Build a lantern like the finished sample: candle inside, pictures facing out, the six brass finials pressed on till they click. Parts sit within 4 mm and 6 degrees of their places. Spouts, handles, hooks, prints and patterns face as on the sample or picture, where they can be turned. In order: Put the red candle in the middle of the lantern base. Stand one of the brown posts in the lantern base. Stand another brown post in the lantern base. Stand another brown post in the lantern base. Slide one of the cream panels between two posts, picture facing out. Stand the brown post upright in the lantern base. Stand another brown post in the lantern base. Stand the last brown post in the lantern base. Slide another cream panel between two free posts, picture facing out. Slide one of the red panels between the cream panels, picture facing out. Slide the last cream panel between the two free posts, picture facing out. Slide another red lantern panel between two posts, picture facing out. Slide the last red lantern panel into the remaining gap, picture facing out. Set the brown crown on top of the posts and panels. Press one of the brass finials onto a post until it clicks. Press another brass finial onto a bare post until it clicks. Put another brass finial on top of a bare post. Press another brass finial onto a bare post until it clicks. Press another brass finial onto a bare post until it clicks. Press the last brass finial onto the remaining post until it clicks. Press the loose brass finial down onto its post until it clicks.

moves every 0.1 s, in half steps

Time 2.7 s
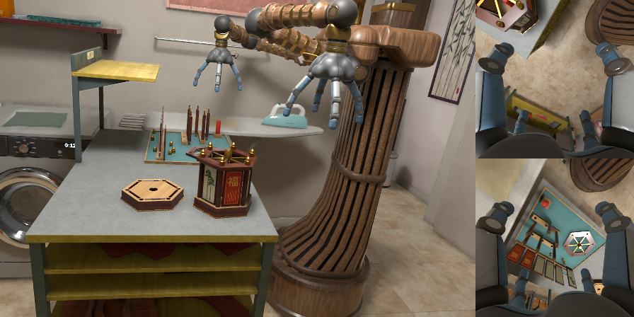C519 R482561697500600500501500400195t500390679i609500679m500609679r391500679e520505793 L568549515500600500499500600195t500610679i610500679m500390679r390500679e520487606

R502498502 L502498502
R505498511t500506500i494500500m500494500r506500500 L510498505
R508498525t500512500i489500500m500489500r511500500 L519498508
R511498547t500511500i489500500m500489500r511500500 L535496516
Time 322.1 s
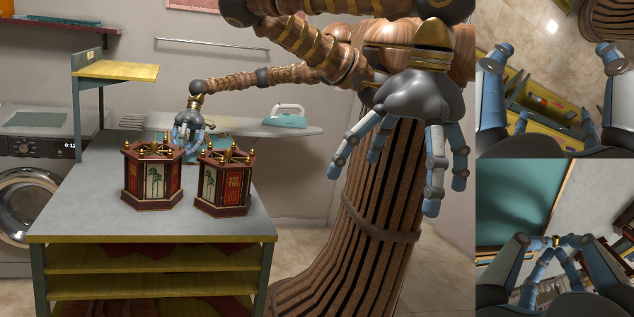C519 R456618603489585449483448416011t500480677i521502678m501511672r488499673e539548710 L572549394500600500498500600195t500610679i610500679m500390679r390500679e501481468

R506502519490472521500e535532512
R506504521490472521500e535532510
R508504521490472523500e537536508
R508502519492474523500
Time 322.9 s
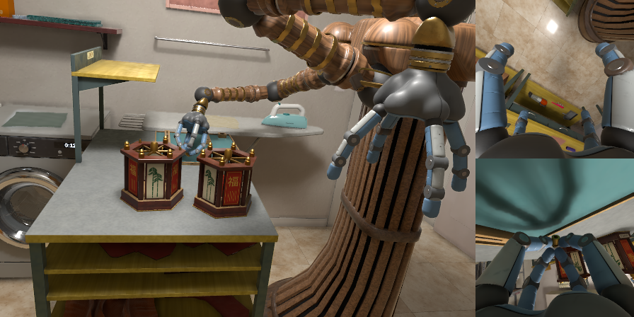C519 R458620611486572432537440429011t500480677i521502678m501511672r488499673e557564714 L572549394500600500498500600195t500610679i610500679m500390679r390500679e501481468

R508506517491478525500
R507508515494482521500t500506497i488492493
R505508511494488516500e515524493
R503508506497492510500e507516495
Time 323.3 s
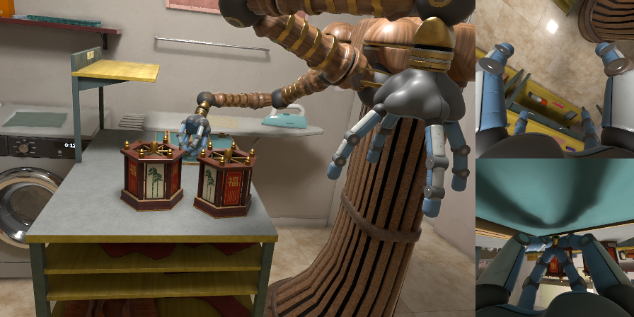C519 R459621614484566426556444438011t500480677i520502678m501511672r488499673e564572713 L572549394500600500498500600195t500610679i610500679m500390679r390500679e501481468

R502508504499494506500e502510496
R502508502500496504500e500508496
R502510500e501510494
R502506500500500502500e500508496
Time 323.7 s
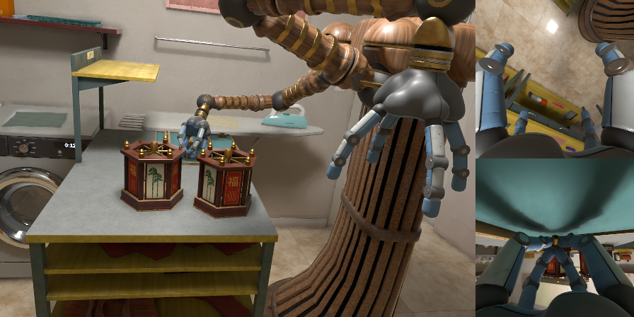C519 R459624615484565425559446441011t500480677i520502677m501511672r488499673e565575712 L572549394500600500498500600195t500610679i610500679m500390679r390500679e501481468

Re498502498
hold
hold
R502500500
hold
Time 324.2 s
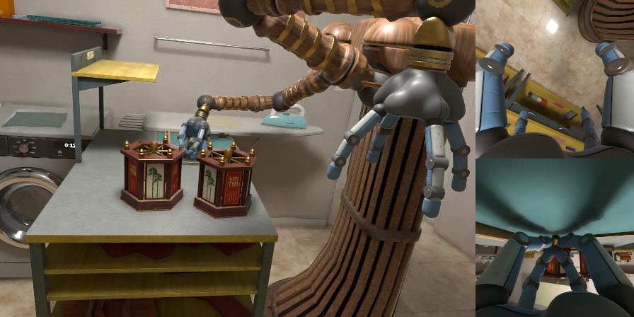C519 R459624615484564425560446441011t500480677i520502677m501511672r488499673e565575712 L572549394500600500498500600195t500610679i610500679m500390679r390500679e501481468

R504498502
R505498507
R505498513
R505498515
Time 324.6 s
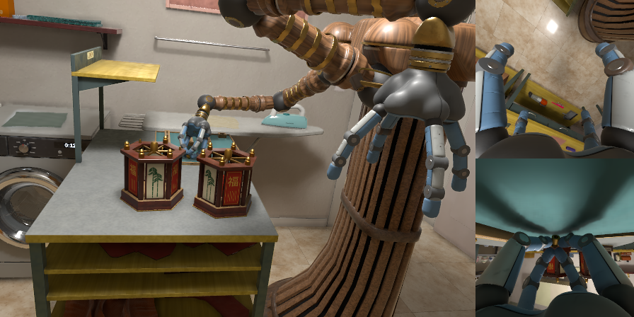C519 R460624617484564425560446441011t500480677i520502677m501511672r488499673e566575712 L572549394500600500498500600195t500610679i610500679m500390679r390500679e501481468

R505498513
R505498513
R503498510
hold
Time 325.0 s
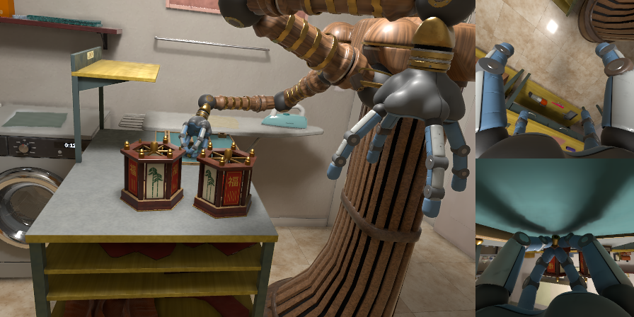C519 R460624619484564425560446441011t500480677i520502677m501511672r488499673e568575713 L572549394500600500498500600195t500610679i610500679m500390679r390500679e501481468

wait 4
R502498498
Ri490491494
hold
R502498498
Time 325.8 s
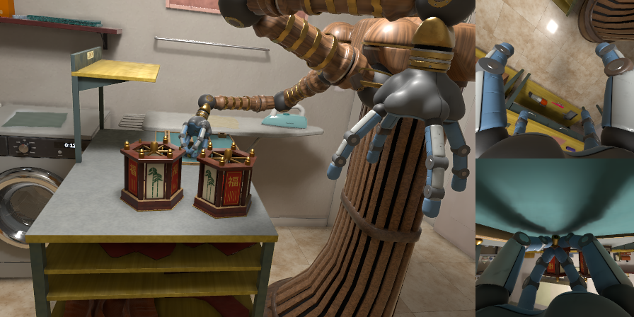C519 R460624619484564425560446441011t500480677i520502677m501511672r488499673e568575713 L572549394500600500498500600195t500610679i610500679m500390679r390500679e501481468

hold
hold
R504502502
R503506506e498498502
R505504511
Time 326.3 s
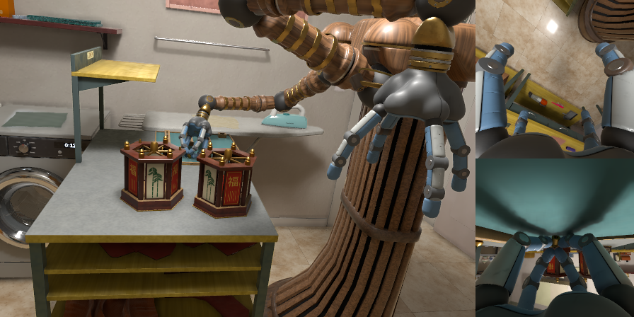C519 R460625620484564425560446441011t500480677i520502677m501511672r488499673e568575713 L572549394500600500498500600195t500610679i610500679m500390679r390500679e501481468

R505502513
R505502513
R505502513
R505502513
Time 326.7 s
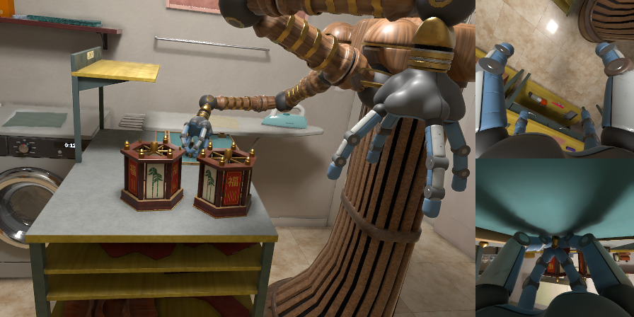C519 R461625623484564425560446441011t500480677i519503676m501511672r488499673e570575713 L572549394500600500498500600195t500610679i610500679m500390679r390500679e501481468

R505502511
hold
hold
R502500500
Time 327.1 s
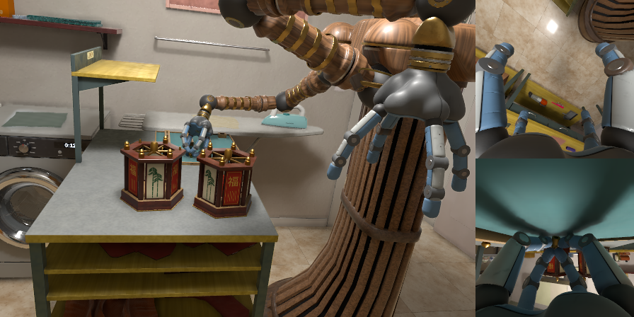C519 R461625624484564425560446441011t500480677i519503676m501511672r488499673e570575714 L572549394500600500498500600195t500610679i610500679m500390679r390500679e501481468

hold
Rt499505497i493491496m499500500r500501500
R504502504t499504498i495492498m499502501r499501501
R503502508t499503499i496492499m499503502r497501502
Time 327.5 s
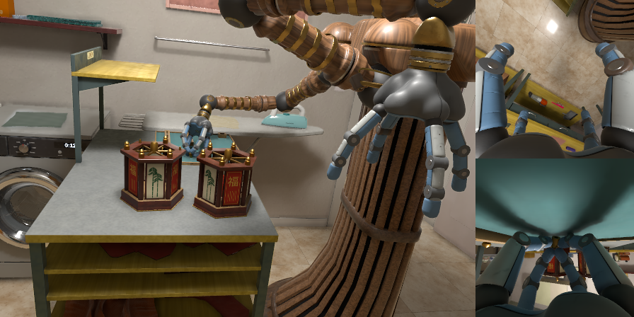C519 R461625624484564425560446441012t500480677i519503676m501512673r488499673e571575714 L572549394500600500498500600195t500610679i610500679m500390679r390500679e501481468

R503502510i497493499m499503502r497501502
R503502510t499503499i498493499m500503502r497500502
R503500508t499503498i499494499
R503500508t499502499i500496500m500503502r497500502
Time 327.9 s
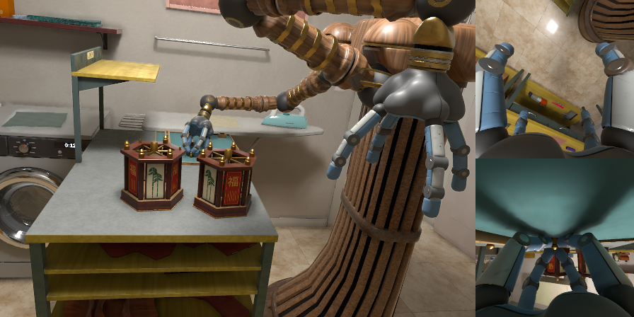C519 R462626626484564425560446441015t500480677i520500677m500515675r485500675e572576714 L572549394500600500498500600195t500610679i610500679m500390679r390500679e501481468

R503498508t499500500i500498500m500505502r495500502
R503498506
R504500504t500501500i499498500m500502501r498500501
hold
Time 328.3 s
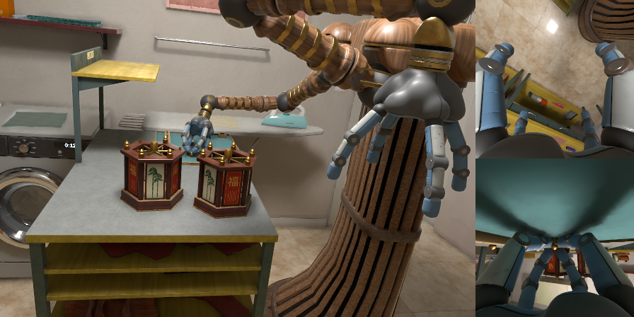C519 R462626628484564425560446441020t500480678i521500678m500519677r480500677e572576714 L572549394500600500498500600195t500610679i610500679m500390679r390500679e501481468

Rm500499500r501500500
Rt500502499
R502498500i499498500
R502492502t500501500i500499500e494492501
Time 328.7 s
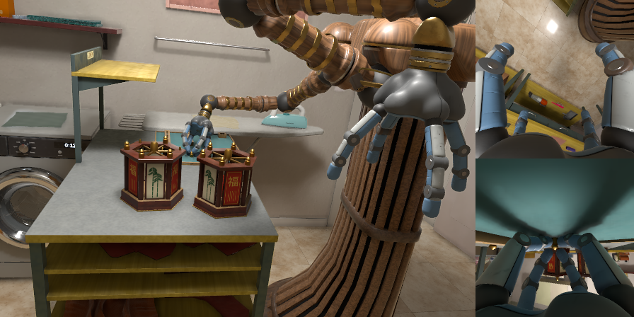C519 R462626628484564425560446441019t500480678i520500678m500518677r481500677e572576714 L572549394500600500498500600195t500610679i610500679m500390679r390500679e501481468

R504486502t500499500i501500500m500501500r499500500e496490504
R504478502t500498500m500502500r498500500e495490506
R502472502t500497500i502500499m500503500r497500500e493488505
R502476500504500498500t500494500i506500500m500507501r493500501e489480507
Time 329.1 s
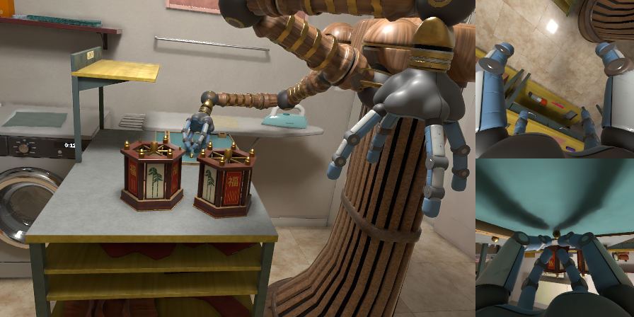C519 R462621629484565426560446440023t500477678i522500677m500520677r479500677e572573715 L572548394500600500498500600195t500610679i610500679m500390679r390500679e501481468

R502484498510500497500t500494501i506500501m500508502r493500502e481472508
R501486494519498496500t500495501i505500502r494500502e469454513
R501488492527498495500i503500501m500504501r496500501e456436516
R501490492531500493500e448426513
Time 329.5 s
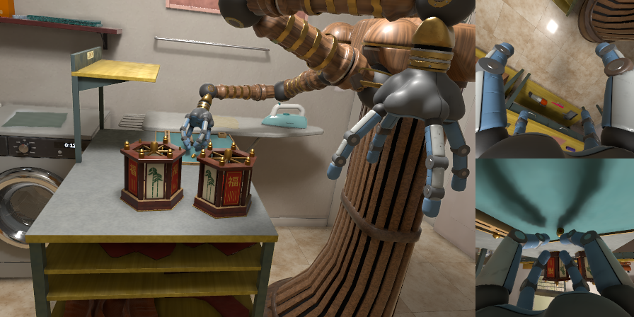C519 R462619628487577437558454432036t500472679i528500679m500528679r472500679e566563718 L572549394500600500498500600195t500610679i610500679m500390679r390500679e501481468

R501490492533500493500e439422506
R501490492535500493500m500501500
R501492492535500493500
R501492492535500492500
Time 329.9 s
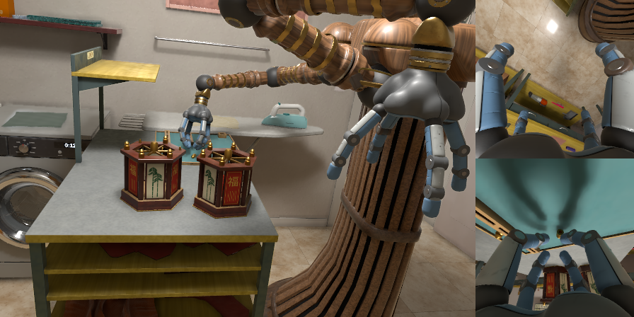C519 R462618627491591459556471422037t500471679i528500679m500528679r471500679e554546719 L572549394500600500498500600195t500610679i610500679m500390679r390500679e501481468

R499492492535500492500
R499492490535498493500e419430466
R501494490535498493500
R501494492533500493500
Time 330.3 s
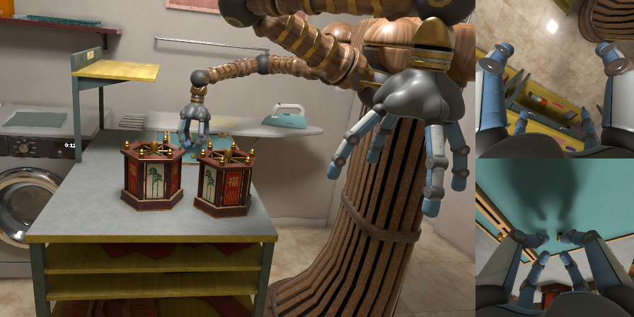C519 R462617626497599485555489417037t500471679i528500679m500529679r471500679e537531712 L572549394500600500498500600195t500610679i610500679m500390679r390500679e501481468

R501494494529500493500
R500494496523500494500
R502496496514500497500
hold
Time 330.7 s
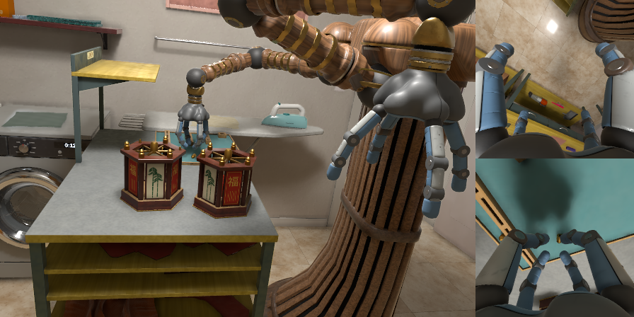C519 R462616626500600499555500416037t500472679i528500679m500529679r471500679e527524705 L572549394500600500498500600195t500610679i610500679m500390679r390500679e501481468

R502498500502500500500
hold
hold
R503506490500502500500t500497500i503500500m500503500r497500500
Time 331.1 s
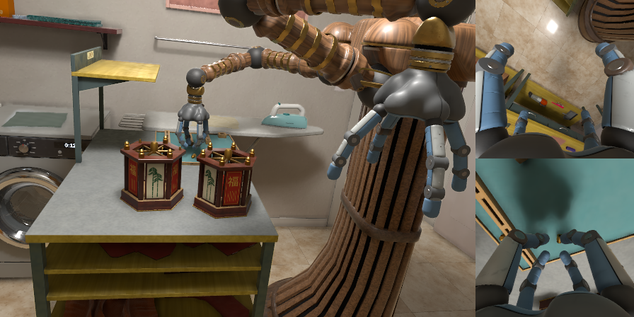C519 R462616626500600500554500416038t500471679i528500679m500529679r471500679e527523705 L572549394500600500498500600195t500610679i610500679m500390679r390500679e501481468

R506514481500506500500
R507518475500510500500e482512484
R507522471500510500500e480514482
R505526474500508500500e480518482
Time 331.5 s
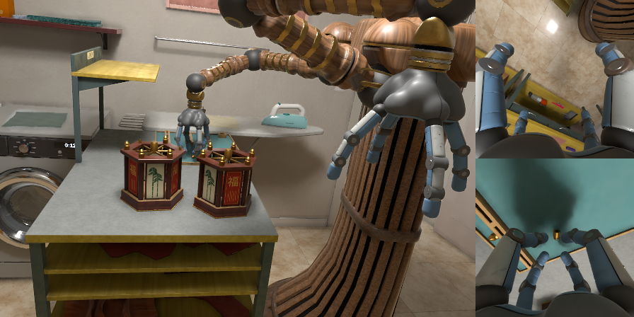C519 R463621620500600500549500413043t500469679i531500679m500531679r469500679e524526702 L572549394500600500498500600195t500610679i610500679m500390679r390500679e501481468

R504528482500506500500e487524487
R503528492500504500500e493524491
R502526498e495516493
Re498514498
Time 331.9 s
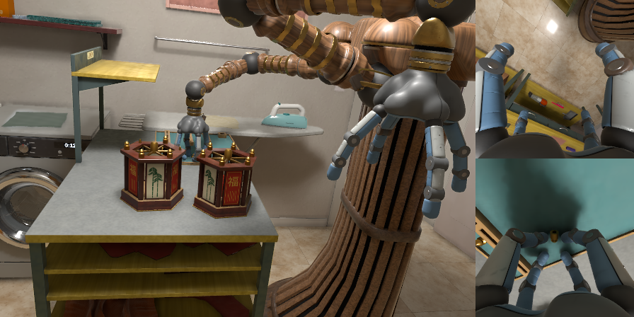C519 R463627618500600500546500411043t500469679i531500679m500532679r469500679e522530700 L572549394500600500498500600195t500610679i610500679m500390679r390500679e501481468

R500500502
R502500500
hold
Rt500503500i497500500m500498500r503500500
Rt500509500i491500500m500492500r508500500
